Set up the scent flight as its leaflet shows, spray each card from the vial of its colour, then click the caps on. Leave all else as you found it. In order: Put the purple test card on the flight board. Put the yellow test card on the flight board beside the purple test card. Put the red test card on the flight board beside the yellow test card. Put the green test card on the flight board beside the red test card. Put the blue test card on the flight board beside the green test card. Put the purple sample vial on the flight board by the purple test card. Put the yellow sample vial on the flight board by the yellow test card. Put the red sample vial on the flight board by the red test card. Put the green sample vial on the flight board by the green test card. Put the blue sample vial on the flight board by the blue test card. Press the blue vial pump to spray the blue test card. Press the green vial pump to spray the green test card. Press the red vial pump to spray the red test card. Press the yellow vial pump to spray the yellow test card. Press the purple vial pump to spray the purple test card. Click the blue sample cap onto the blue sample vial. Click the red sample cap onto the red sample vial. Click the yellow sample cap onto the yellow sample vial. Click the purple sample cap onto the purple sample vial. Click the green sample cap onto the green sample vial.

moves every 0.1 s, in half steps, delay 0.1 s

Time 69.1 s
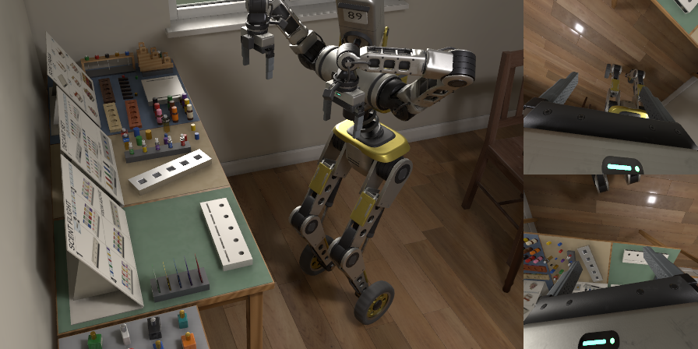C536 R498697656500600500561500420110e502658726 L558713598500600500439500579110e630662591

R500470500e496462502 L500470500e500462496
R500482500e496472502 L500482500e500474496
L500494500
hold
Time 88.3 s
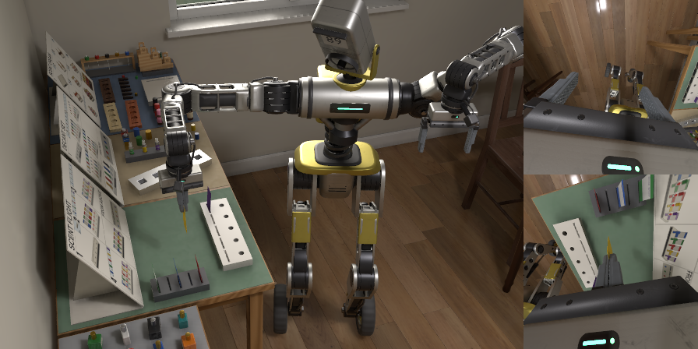C536 R448753554499600499405499469000e438706623 L621708560500600500400500502110e671657611

R538502598
R538504598
R535506597e511540579
R536516595e516544581
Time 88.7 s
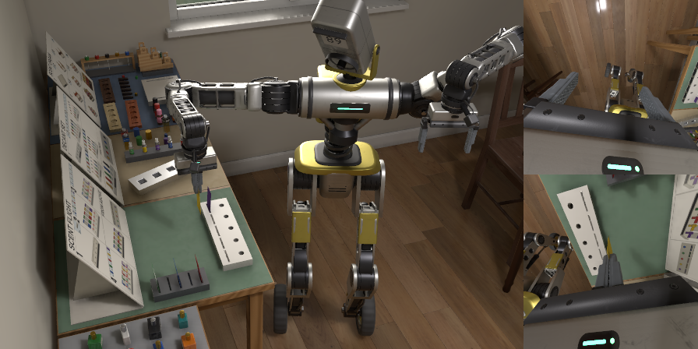C536 R456754575499600499405499469000e437713641 L621708560500600500400500502110e671657611

R535534588e522530587
R525560564
R515580538
R506580515
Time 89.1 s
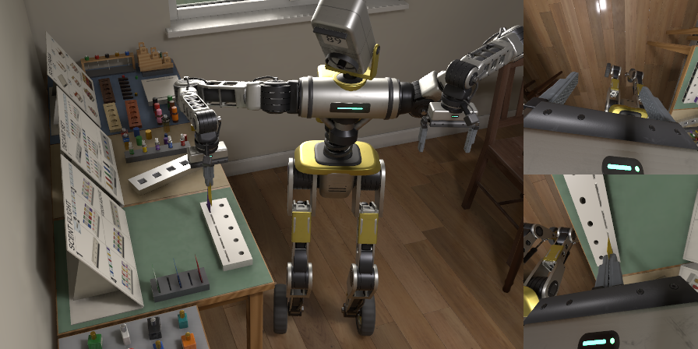C536 R462763591500600500405499469000e441720658 L621708560500600500400500502110e671657611

R500564504
R500542500e500502504
R500522500
hold
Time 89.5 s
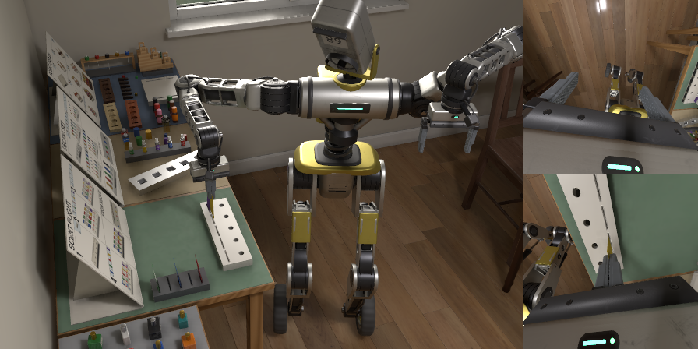C536 R463775592500600500405500469000e443719661 L621708560500600500400500502110e671657611

hold
hold
hold
hold
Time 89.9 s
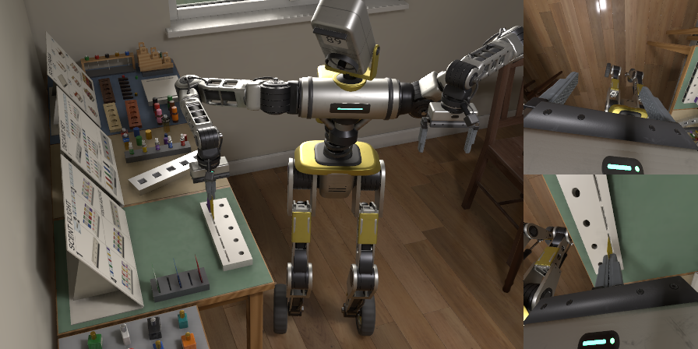C536 R462775592500600500405500469000e443719661 L621708560500600500400500502110e671657611

R501508502
R501516502
R501518502
R500514500
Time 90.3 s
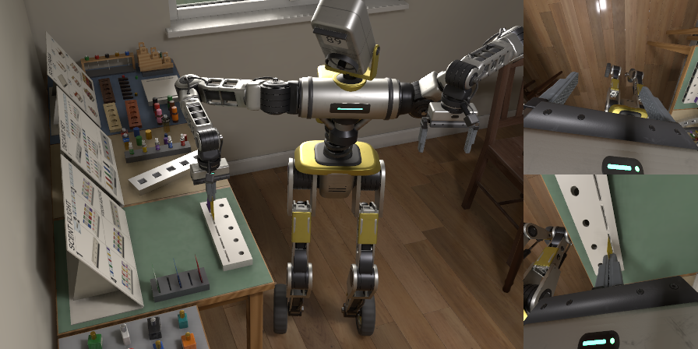C536 R463778592500600500405500469000e443719661 L621708560500600500400500502110e671657611

R500512500
R500510500
R500506500
hold
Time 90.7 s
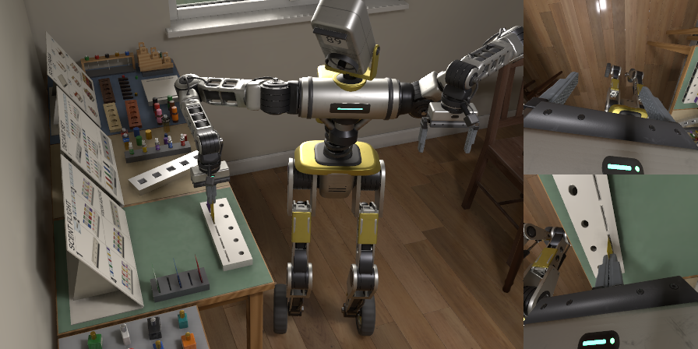C536 R463780592500600500405500469000e443719661 L621708560500600500400500502110e671657611

hold
R500512500
R500520500500500500524
R500516500
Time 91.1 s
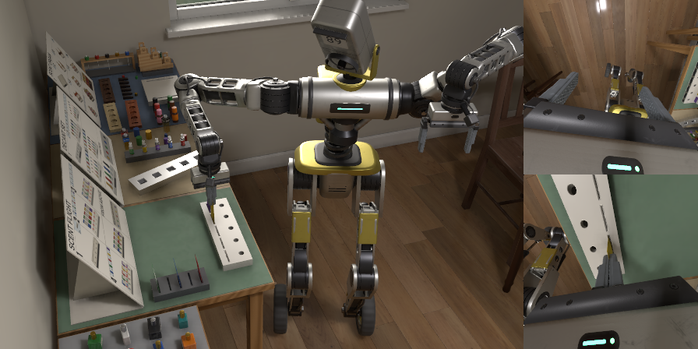C536 R463782592500600500405500469004e442718661 L621708560500600500400500502110e671657611

hold
hold
R500496500
R501472497e502510503
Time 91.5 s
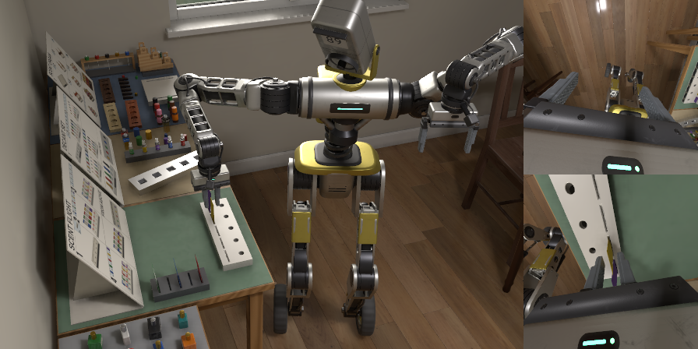C536 R462783592500600500405500469024e442718661 L621708560500600500400500502110e671657611

R500450488
R496448456
R493460423
R493478403
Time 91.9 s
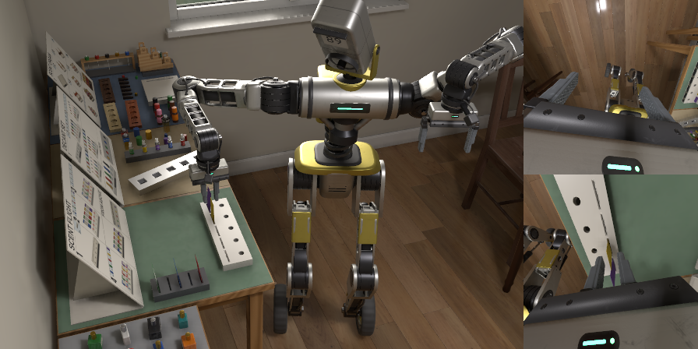C536 R462774586500600500405500469024e441719657 L621708560500600500400500502110e671657611

R494490397
R494496397
R493498396
R491500397
